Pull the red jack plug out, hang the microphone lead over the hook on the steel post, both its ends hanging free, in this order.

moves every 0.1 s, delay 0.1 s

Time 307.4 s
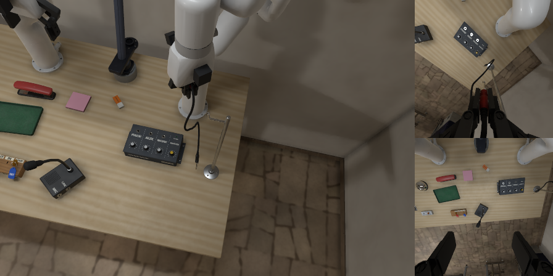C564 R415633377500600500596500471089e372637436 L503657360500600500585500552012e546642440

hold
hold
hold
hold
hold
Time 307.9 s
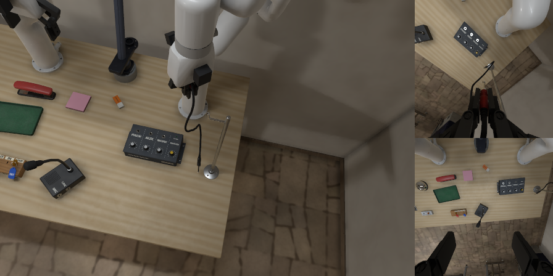C564 R415633377500600500596500471089e372637436 L503657360500600500585500552012e546642440

hold
hold
hold
hold
hold
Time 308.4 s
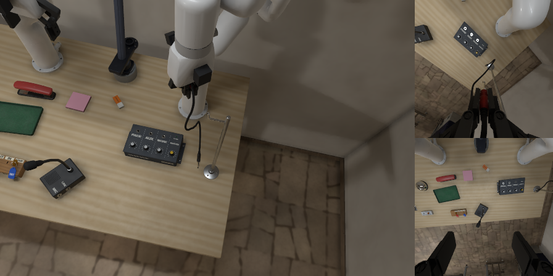C564 R415633377500600500596500471089e372637436 L503657360500600500585500552012e546642440

hold
hold
hold
hold
hold
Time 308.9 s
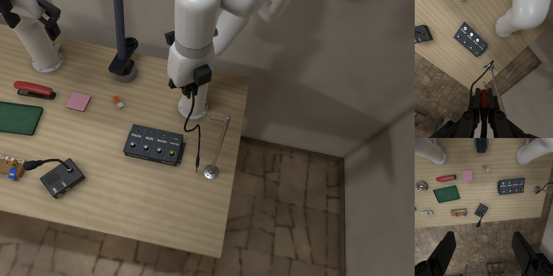C564 R415633377500600500596500471089e372637436 L503657360500600500585500552012e546642440

hold
hold
hold
hold
hold
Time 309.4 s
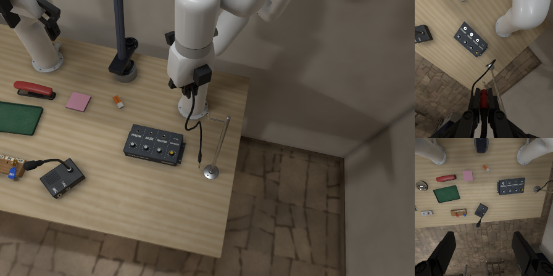C564 R415633377500600500596500471089e372637436 L503657360500600500585500552012e546642440

hold
hold
hold
hold
hold
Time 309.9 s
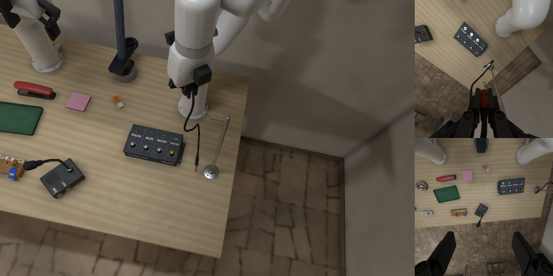C564 R415633377500600500596500471089e372637436 L503657360500600500585500552012e546642440

hold
hold
hold
hold
hold
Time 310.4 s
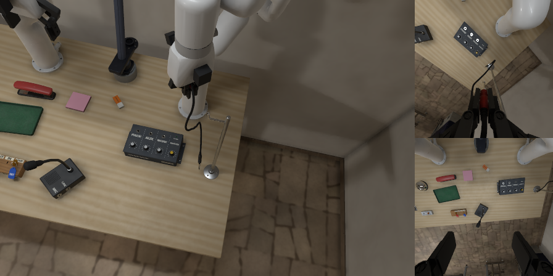C564 R415633377500600500596500471089e372637436 L503657360500600500585500552012e546642440

hold
hold
hold
hold
hold
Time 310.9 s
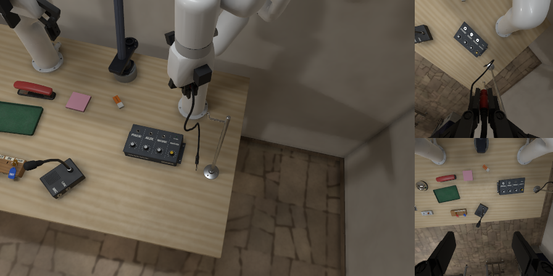C564 R415633377500600500596500471089e372637436 L503657360500600500585500552012e546642440

hold
hold
hold
hold
hold
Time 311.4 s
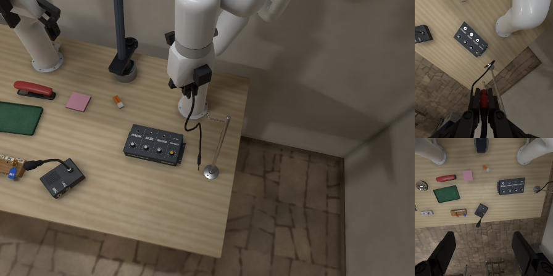C564 R415633377500600500596500471089e372637436 L503657360500600500585500552012e546642440

hold
hold
hold
hold
hold
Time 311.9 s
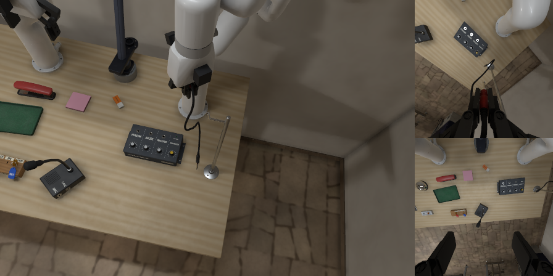C564 R415633377500600500596500471089e372637436 L503657360500600500585500552012e546642440

hold
hold
hold
hold
hold
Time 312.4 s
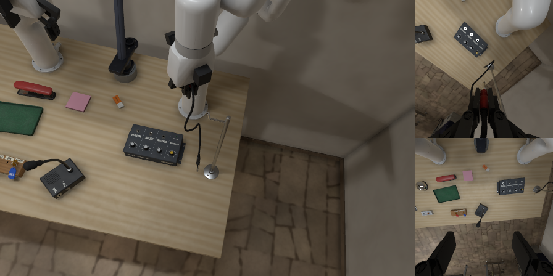C564 R415633377500600500596500471089e372637436 L503657360500600500585500552012e546642440

hold
hold
hold
hold
hold
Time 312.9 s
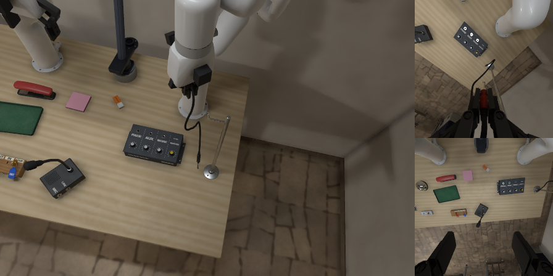C564 R415633377500600500596500471089e372637436 L503657360500600500585500552012e546642440

hold
hold
hold
hold
hold
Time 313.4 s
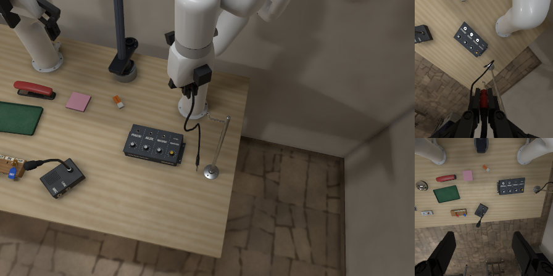C564 R415633377500600500596500471089e372637436 L503657360500600500585500552012e546642440

hold
hold
hold
hold
hold
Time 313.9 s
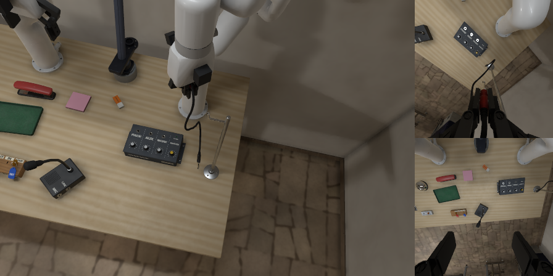C564 R415633377500600500596500471089e372637436 L503657360500600500585500552012e546642440

L508500498
L517501497
L527503495
L530504495
L533505495
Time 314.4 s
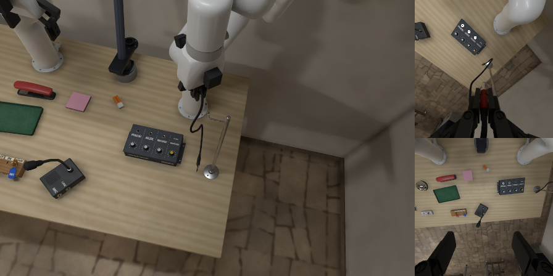C564 R415632377500600500596500471089e372637436 L512658358500600500585500552012e547644441

L533505496
L528511501499500499500
L520518508
L508523514
L500525515499500499500
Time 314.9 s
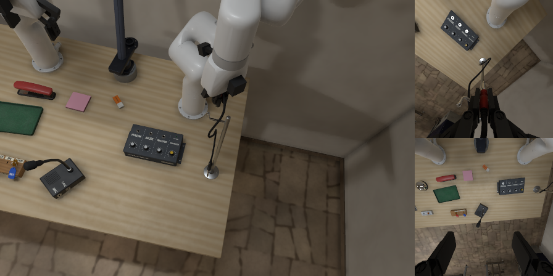C564 R415632377500600500596500471089e372637436 L523665360500600500585500552012e552649446

L489527513498498499500
L482528511498495499500
L477530509498494499500
L476530507498494499500
L479533505498494499500
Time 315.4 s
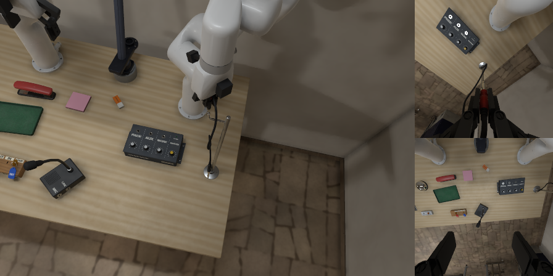C564 R415632377500600500596500471089e372637436 L514680365503600496581500559012e554656454

L482536504498494500500
L487541503498494500500
L491544502498495500500
L495548501499495500500
L498548501499495500500
